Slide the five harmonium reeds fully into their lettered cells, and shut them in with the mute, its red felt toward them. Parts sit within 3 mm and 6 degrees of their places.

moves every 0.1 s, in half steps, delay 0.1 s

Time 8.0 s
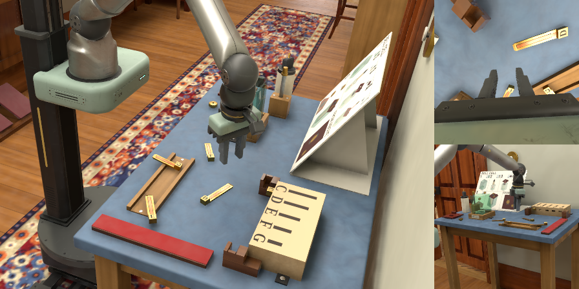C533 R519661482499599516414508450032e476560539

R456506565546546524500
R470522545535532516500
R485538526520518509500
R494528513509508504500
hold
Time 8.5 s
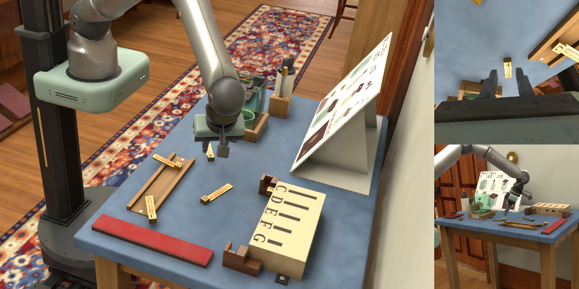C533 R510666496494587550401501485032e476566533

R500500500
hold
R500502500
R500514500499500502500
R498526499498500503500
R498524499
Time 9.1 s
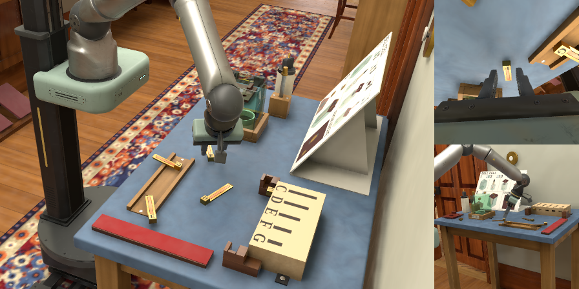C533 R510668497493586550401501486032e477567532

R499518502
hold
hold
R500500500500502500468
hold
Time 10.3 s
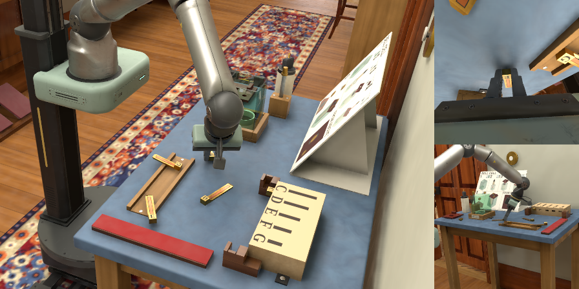C533 R510670496493586550401499487015e477568532

R504474447502558501500
R503490435501570498500e481506475
R504498430498572499500
R503500427500574500500
R501500426500574500500
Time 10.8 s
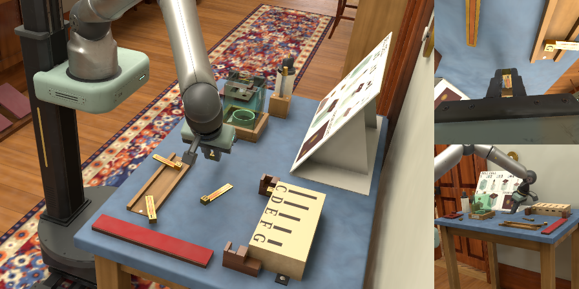C533 R511663482518586547407499538015e472566528

R500500425498574499500
R503502425498574499500
R501500423498574499500
R498500424497574501500
R496500423497574501500
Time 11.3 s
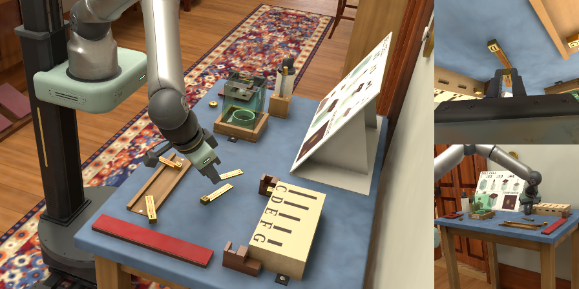C533 R511663461545586523455499589015e468566524

R496500420498574499500
R495502422500572500500
R496502427499568502500
R509510443497550501500
R524516461497530501500
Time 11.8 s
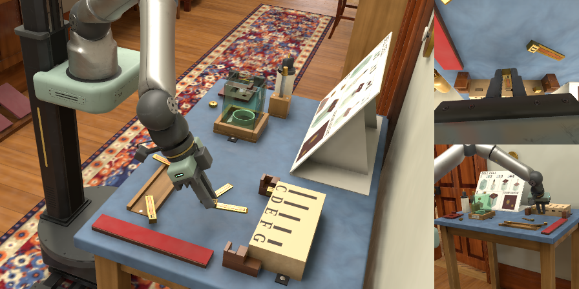C533 R510663440549587489522499597015e469568524

R519514479499514502500
hold
hold
hold
R512500496
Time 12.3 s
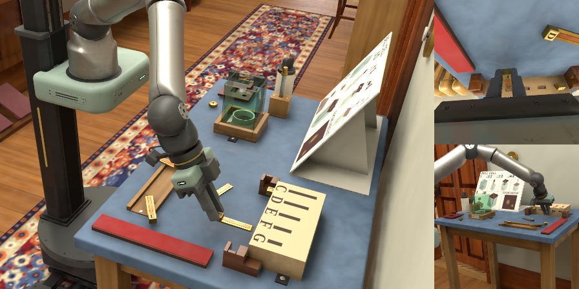C533 R513665435546587482536501593015e472572524

R525500488
R540500484e519530493
R548498482499500497500e520536492
R556502478
R556500478
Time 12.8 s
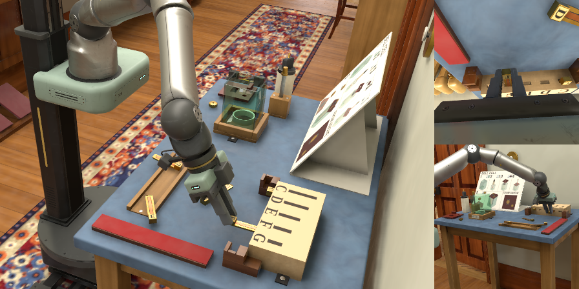C533 R521665431547587482536500593015e476578523

R544500484
R527502489
R512502496
hold
hold
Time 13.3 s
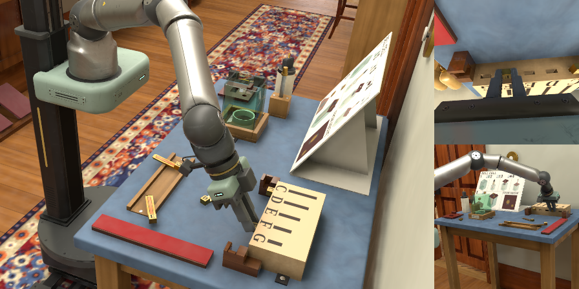C533 R531665428547586482536500593015e478585520

R504502498500500500510
R504502498500500500509
hold
hold
hold
hold
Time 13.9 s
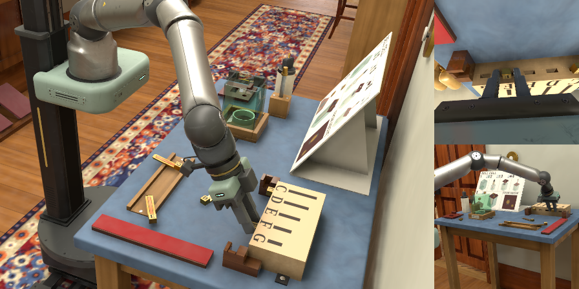C533 R531665428547586482536500593024e478586520

R487476505500498500508
R473454515500492500500
R463462533498468499500
R459490547500442500500
R455504552502430501500
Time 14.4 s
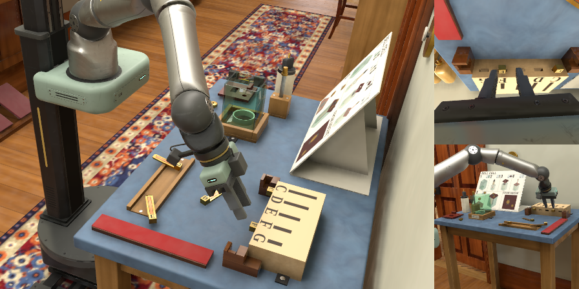C533 R526658432549586487525501597032e475578521

R458508556500426500500
R456510557500424500500
R453508555502426501500
R451508554502426501500e492510487
R455512552500430500500
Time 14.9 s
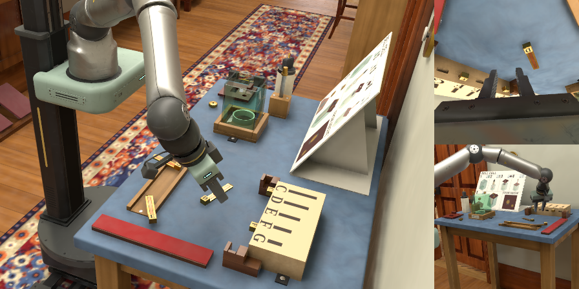C533 R512660448544587524451501587032e467576516

R468528536500450500500
R482542519502472501500
R493530507502488501500
hold
hold
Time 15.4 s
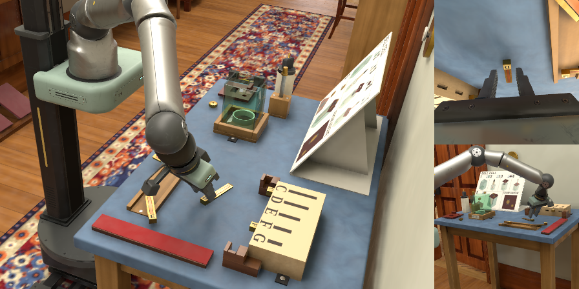C533 R506667455534587537426501567032e467580514

hold
R500516500
R500528500
R502526501
R500518500
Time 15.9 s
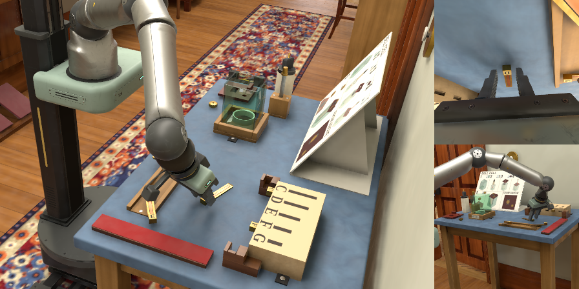C533 R506671455534586537426501567032e467582513

hold
R500504500
R500500500500500500468
R500500500
hold
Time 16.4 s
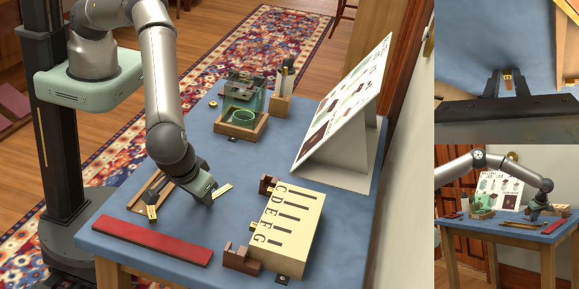C533 R507673455534586537426501567015e467583513

hold
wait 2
R500470500500502500500
R502444501500508500500
R508450503500530500500
R516474506500556500500
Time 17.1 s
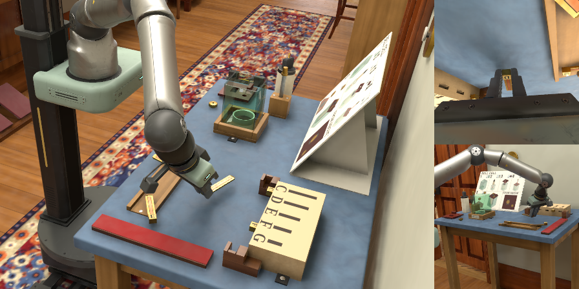C533 R507665455536587534430501571015e467579514

R517490507500570500500
R514496505500572500500e513450549
R513500502500572500500
R512498503500574500500
R511498505500574500500
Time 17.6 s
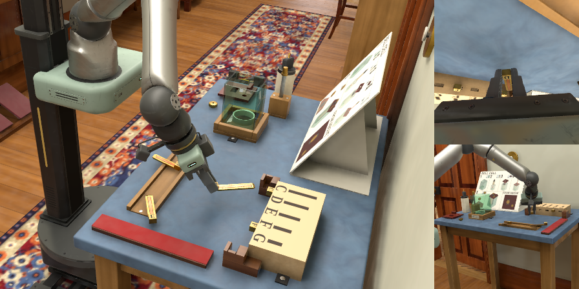C533 R511663456550586505490500599015e469564527

R512502503500568500500
R521510497500548500500
R527516492500528500500
R521512495500512500500
hold
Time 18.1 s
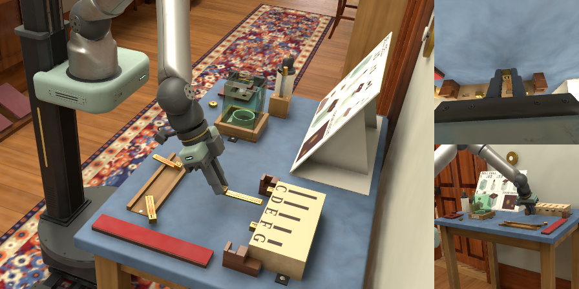C533 R516665456547586482536500593015e474560537

R501498498
hold
R501500498
R511500495
R523500491
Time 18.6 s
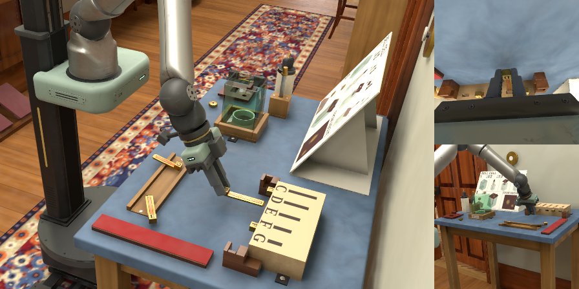C533 R517665455547586482536500593015e474560537

R532500488498500499500
R540500484
R549502480
R558500479
R558500479
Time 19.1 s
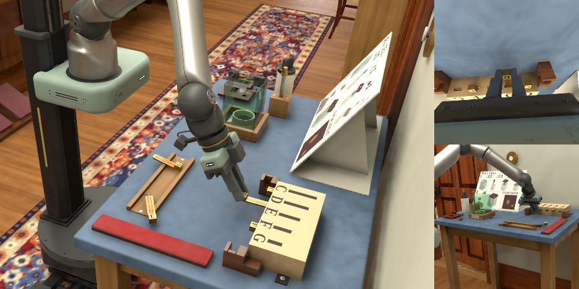C533 R528665451548586481536500593015e479565536

R552502480
R536502486
R523502491
hold
hold
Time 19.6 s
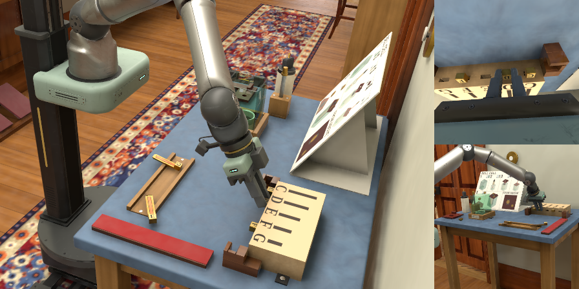C533 R538665447547586481536500593015e483573534

R504502498500500500510
R504502498500500500509
hold
hold
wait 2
R486476503500498500500e496482509
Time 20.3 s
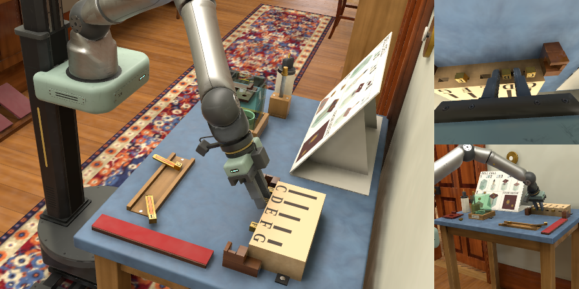C533 R539665447547586482536500593024e484574534

R469454506499490502500e485466512
R451462501499466504503e468478483
R439486490500440507503e459504453
R434498487499426509500
R435500490499424509500
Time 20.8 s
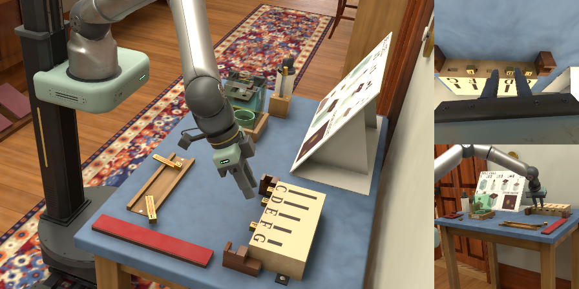C533 R529658447548588493511502599027e478570530

R434502487499424509500
R432504483496424509500
R432502483494424508500
R434502484494424506500
R432502483494426506500
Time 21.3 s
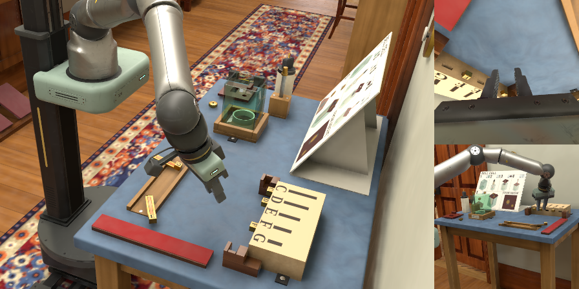C533 R510658443533592521441503581027e468580515

R430502482492426504500
R431502480491426503500
R432502479491426503500
R434502477492424502500
R437506479492428502500
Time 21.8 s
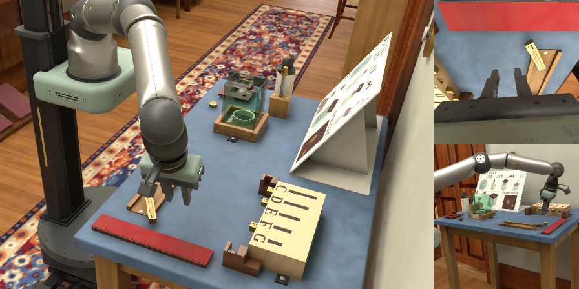C533 R491659438510595529402504521027e461589507

R452522485493448500500
R474536492496470499500
R491528496499488502500
hold
R500500500
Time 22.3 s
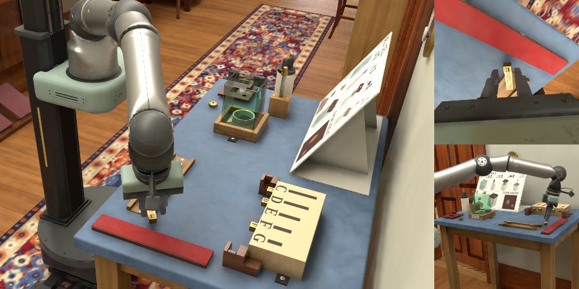C533 R480665434498596527402504479027e459592505

hold
R500502500500500500505
R500514500
R500526500e508512503
R500524500
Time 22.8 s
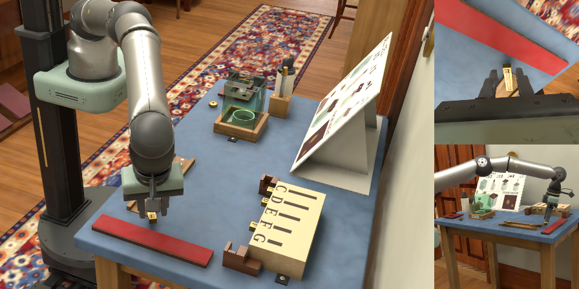C533 R480666434498596527402504479032e460593504

R500518500
R498510499
hold
R500500500
R500500500500500500468
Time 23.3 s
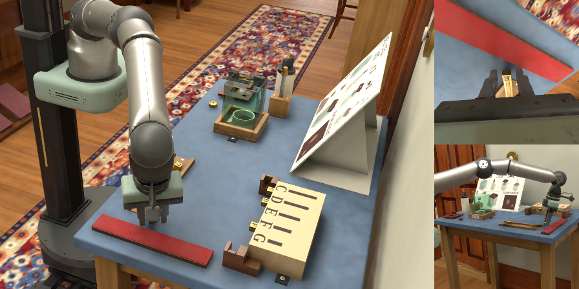C533 R480670434498596527402504479032e461595504

hold
hold
hold
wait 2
R503472502500504500500
R507448504499514502500
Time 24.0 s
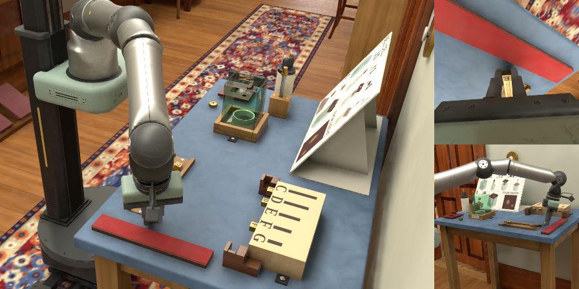C533 R480669434498596527402504479015e461595504

R520460509499538502500
R534488513502562501500
R539500517502572501500
R539498517500574500500
R539500517500574500500
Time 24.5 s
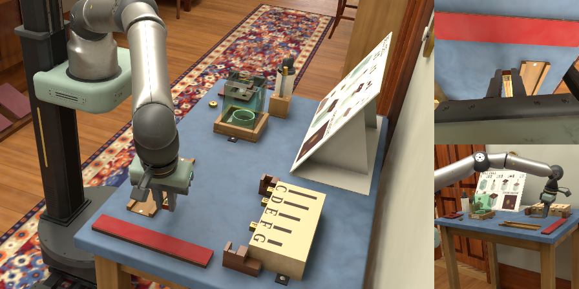C533 R488663437510596525404502528015e463587508

R538500516500574500500
R538500516499574502500e530466537
R538500516501574503500e534472540
R539500514502574501500e532476538
R535498512500574500500
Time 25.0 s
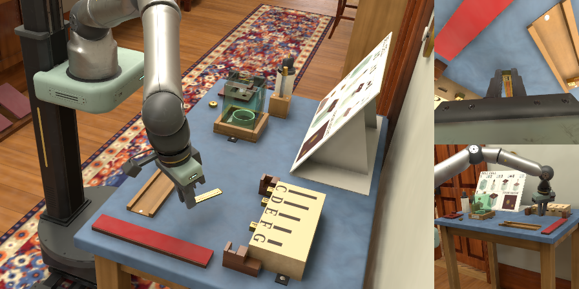C533 R499663442523597513447501585015e470578517

R534500513500574500500
R534500513500574500500
R533500515502572501500
R534502513502568501500
R538510504500552500500
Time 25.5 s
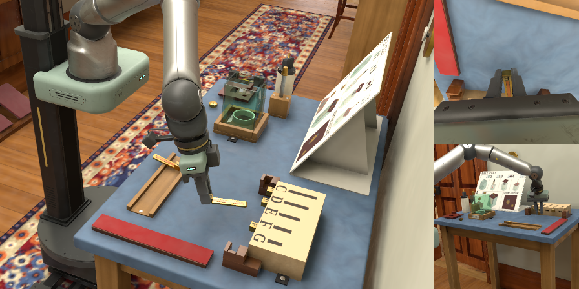C533 R508663446525597496515500599015e479572529

R538518497500530500500
R525514495500512500500
hold
hold
hold
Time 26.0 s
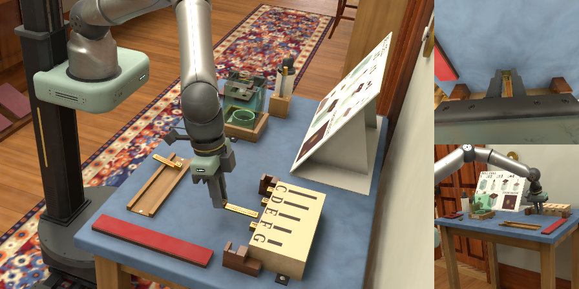C533 R515666445524597491535501594015e484575533

R511500495
R521500490
R528500487
R533500486
R546500482
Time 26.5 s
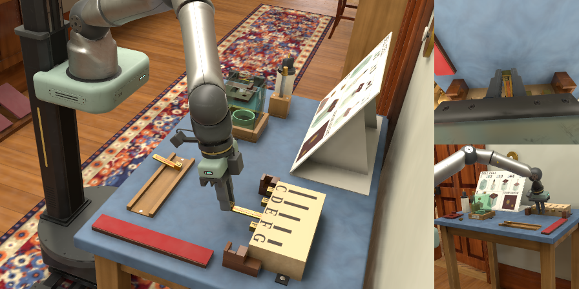C533 R520666443524597491535500594015e485578532

R554500481
R552500480
R546500482
R532502488
R520502492
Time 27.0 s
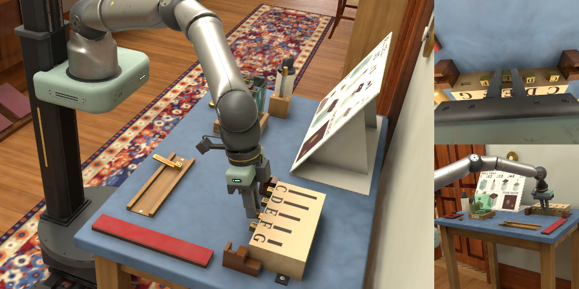C533 R533666438524597491535501594015e486589526

R509502497
hold
hold
R504502498500500500510
R504502498500500500509
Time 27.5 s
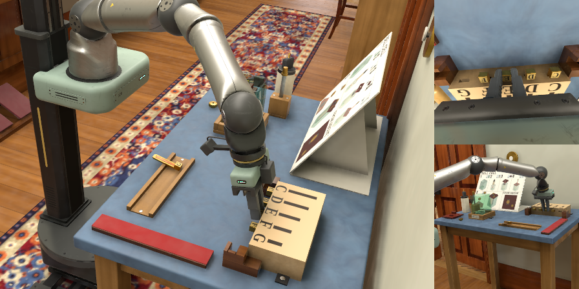C533 R534666438523597491535500594016e486591525

hold
hold
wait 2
R484474509502500501503
R467452521503500507503e505456528
R442464550509500526500
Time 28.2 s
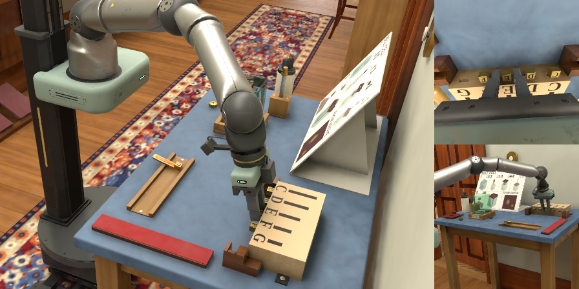C533 R533664438523597491535500594025e486590525

R425492580518498546500
R415502594521498555500
R411504599521498558500
R411504599521498558500
R412502598523498559500
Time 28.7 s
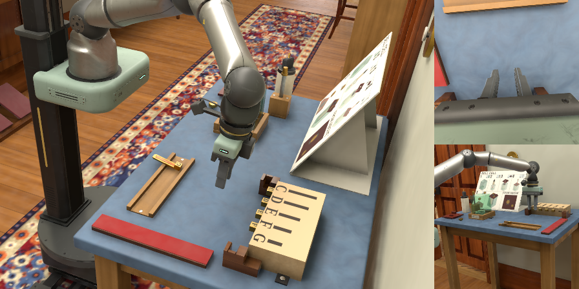C533 R513660459484599505534500594027e493582539

R414500599523498559500e539526553
R420502591521498555500
R442518565515498542500
R468536534510500524500
R488528514505500511500
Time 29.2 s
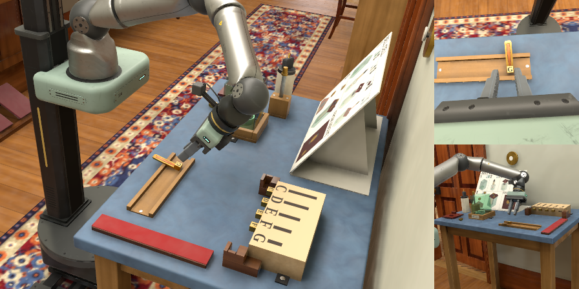C533 R492661483441578521532499595027e502587553

hold
R499500502
hold
R500502500
R500514500
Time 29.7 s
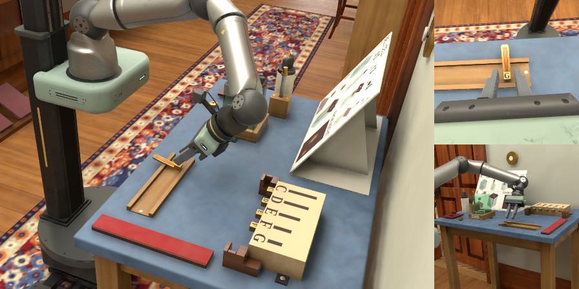C533 R490665484437575522532499595027e503590553

R498528499499498502500
R498528499
R500520500500500500500
hold
hold
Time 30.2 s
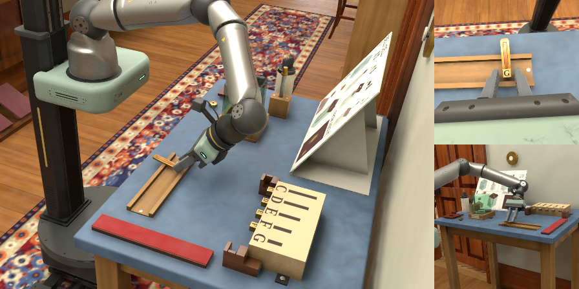C533 R490671484437574522532499595027e504593552

R500500500500500500473
hold
hold
hold
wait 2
R501468498500498500500
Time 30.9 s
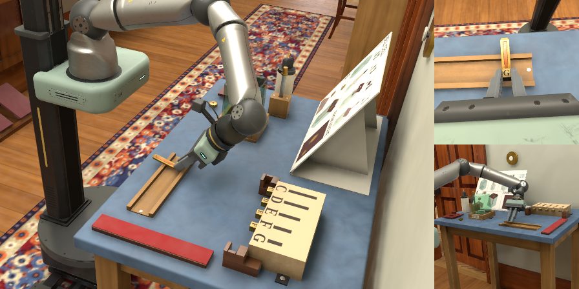C533 R490671484437574522532499595015e504593552

R500440493498490499500
R503450473501464496500
R506478451501440496500
R509492441501426496500
R511496440502422494500
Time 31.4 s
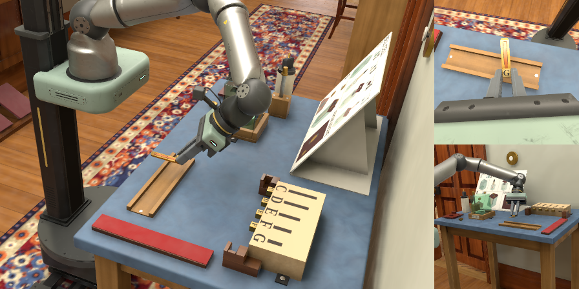C533 R491661476435576500499498600015e503586556

R514500440502422494500
R515502438500422493500
R517502442502422494500
R518500445503422495500
R519500443503422495500
